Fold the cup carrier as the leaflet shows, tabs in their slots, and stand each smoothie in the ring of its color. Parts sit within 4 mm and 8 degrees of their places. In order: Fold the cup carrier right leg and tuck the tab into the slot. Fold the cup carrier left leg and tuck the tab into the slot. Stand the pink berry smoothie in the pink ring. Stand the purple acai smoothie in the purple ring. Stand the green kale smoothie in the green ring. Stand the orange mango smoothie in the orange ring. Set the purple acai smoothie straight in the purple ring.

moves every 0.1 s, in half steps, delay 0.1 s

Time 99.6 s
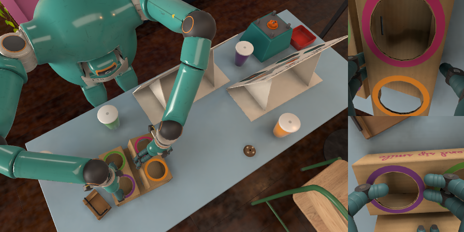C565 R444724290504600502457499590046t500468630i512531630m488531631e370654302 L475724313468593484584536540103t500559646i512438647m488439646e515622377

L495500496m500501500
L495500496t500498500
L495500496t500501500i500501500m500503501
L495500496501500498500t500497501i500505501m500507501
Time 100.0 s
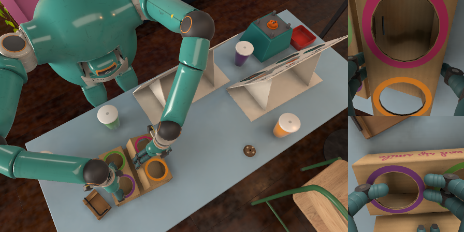C565 R444724290504600502457499590046t500468630i512531630m488531631e370654302 L475723313468594485584535541101t500556646i512438647m488439646e514622376

L495500496t500492501i500508501m500510502
L495500496t500490501i500509501m500511501
Lt500491500i500508501m500510501
L497500498t500490500
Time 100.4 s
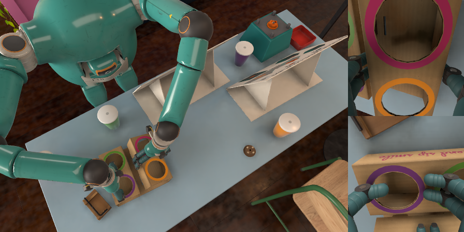C565 R444724290504600502457499590046t500468630i512531630m488531631e370654302 L474723312469594485585534541092t500554646i512444648m488445647e513621376

L495500496t500489500
Lt500489500i500504500m500507500
Lt500489500i500505500m500507500
Lt500489500i500506500m500508500
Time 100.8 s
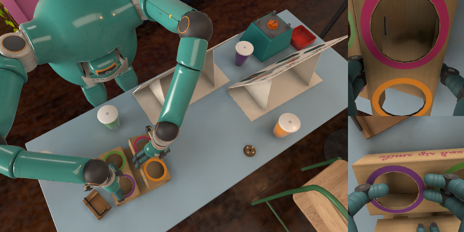C565 R444724290504600502457499590046t500468630i512531630m488531631e370654302 L473723312469594485585534541087t500552646i512447648m488448647e512621375

Lt500488500m500508500
Lt500487500i500505500m500508500
hold
hold
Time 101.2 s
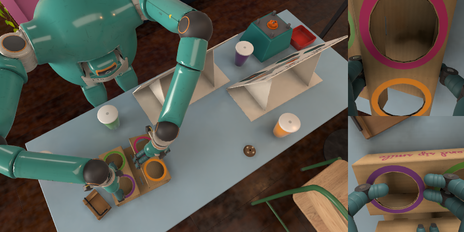C565 R444724290504600502457499590046t500468630i512531630m488531631e370654302 L474723312469594485585534541084t500551646i512449648m488450647e512621375

hold
R499512502t500498500i500509505m500502500
R499502502t500495506i500521515m500510511
R499486502t500486515i500527518m500514515
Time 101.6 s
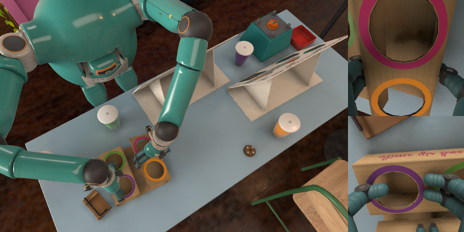C565 R444723290504600502457500590049t500467631i512532633m488533633e370653302 L474723312469594485585534541084t500551646i512449647m488450647e512621375

R499476502t500479514i500533514m500520513 Li500504500
R502484494501510498500t500473510i500539505m500524507
R508488483504522498500t500477503i500530497 L500500497500500500500
R514480473504530498500i500510498m500515500
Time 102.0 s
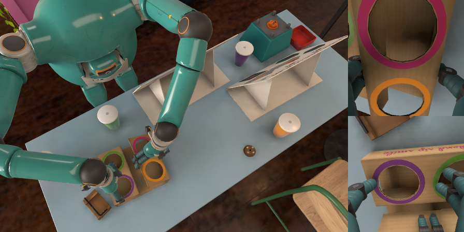C565 R445719289504600503461499592103t500443646i512568648m488556647e370652302 L473723312469594485585534541083t500550646i512449647m488449647e512621375

R515476468506534499500t500493499i500496500e516488502
R514480473507536498500i500492501e517488501
R513484477507536498500
R511492483506536499500
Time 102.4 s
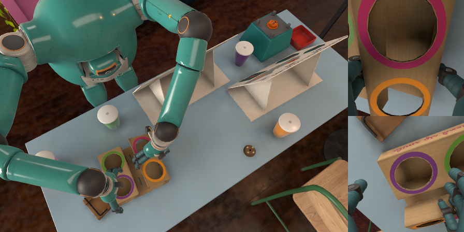C565 R447714283507600506486495599118t500432645i512568647m488567646e373650302 L473723312469594485585534540083t500550646i512449647m488449647e512621375

R511492486506536499500i500499500
R511496489506536499500
R512498491506536499500
R511498493506536499500
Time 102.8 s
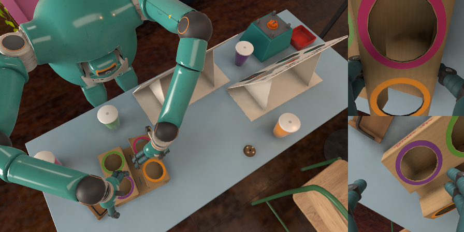C565 R450712280509599508514491599118t500432645i512567647m488567646e375650302 L473723312469594485585534540083t500550646i512449647m488449647e512621375

R511498493507536501500
R510498497508536499500
R510500503507536498500
R511500506506536499500e500494500
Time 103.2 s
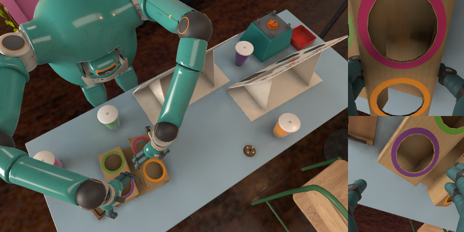C565 R453712279513599510543485589118t500432645i512567647m488567646e377651302 L473723312469594485585534540083t500550646i512449647m488449647e512621375

R512500507506536499500
R512498507506536499500
R509500507507534501500
R509502507508534499500
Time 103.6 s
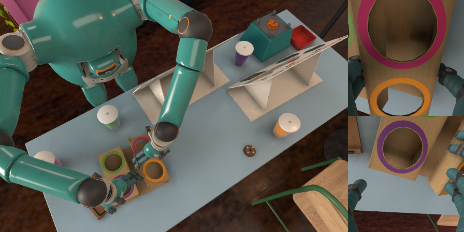C565 R455712280516598511563482576118t500432645i512567647m488567646e377650302 L473723312469594485585534540083t500550646i512449647m488449647e512621375

R511502509507536498500
R513502510506536499500
R513504513506534499500
R511504511506532499500
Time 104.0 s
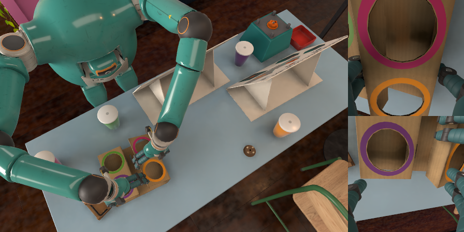C565 R458712283520597510582477553118t500432645i512567647m488567646e377651302 L473723312469594485585534540083t500550646i512449647m488449647e512621375

R508504509506526499500
R505502504503514500500e500494500
hold
hold
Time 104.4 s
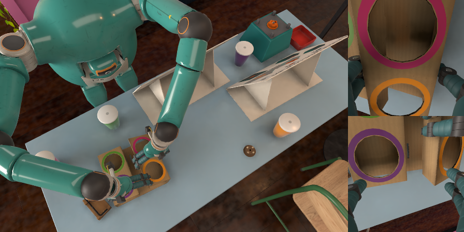C565 R459713284522597510588476542118t500432645i512567647m488567646e377650302 L473723312469594485585534540083t500550646i512449647m488449647e512621375

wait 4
L500500503
hold
L500500500
hold
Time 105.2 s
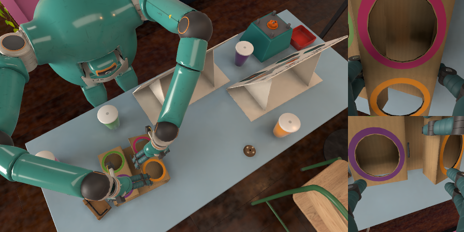C565 R459713284522597510588476542118t500432645i512567647m488567646e377650302 L473723312469594485585534540083t500550646i512449647m488449647e512621375

R499502502
R496512505501500498500
R495522506
R498524506
R500522503499500502500
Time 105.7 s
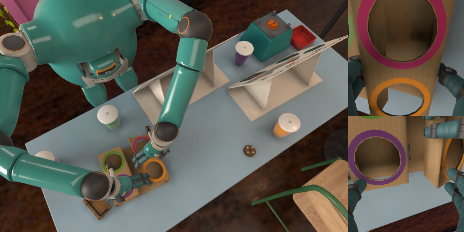C565 R459715285523597511587475542118t500432645i512567647m488567646e375652302 L473723312469594485585534540083t500550646i512449647m488449647e512621375

R500524503498500506500 L500500500
R499528502499500507500t500501501
R499526502500500503500
R497524500 Lt500487499i500507500m500510500
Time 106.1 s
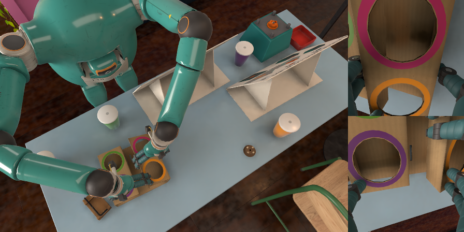C565 R459716285518598508588480542119t500431645i512567647m488567646e378652303 L473723312469594485585534541083t500549646i512449647m488449647e512621375

Rt500502501
Rm500499501
hold
hold
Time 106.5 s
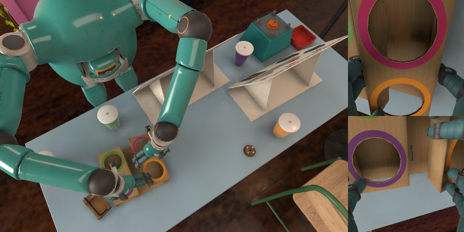C565 R459717285517598507589481542120t500431645i512568646m488568646e379651303 L473723312470594486585534541081t500549646i512450647m488450646e512621375

R497524500502500501500t500503502i500498501 L497500498t500491499i500505500m500506500
R499524502499500504500m500498501 L494502498498500499500t500497500i500502500m500502500
R499524502499500507500 L492500497500500497500t500501500i500499500m500499500
R499524502498500509500i500497501 L491498495501500498500t500501501i500497500m500497500
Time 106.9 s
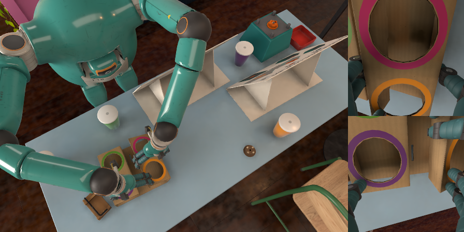C565 R459717285515599506589484543120t500431646i512568646m488568646e380651303 L473724312471594485585533541082t500550645i512451647m488451646e511621375

R499524502498502509500m500498501 L491500493501500498500t500501501i500496500m500496500
R499522502498502506500t500502500 L491504493501500498500t500501501i500496500m500496500
R499522502499500504500 L491508493502500497500t500503500i500493500m500494500
R499520502500500503500 L492508494t500503500i500493500m500494500
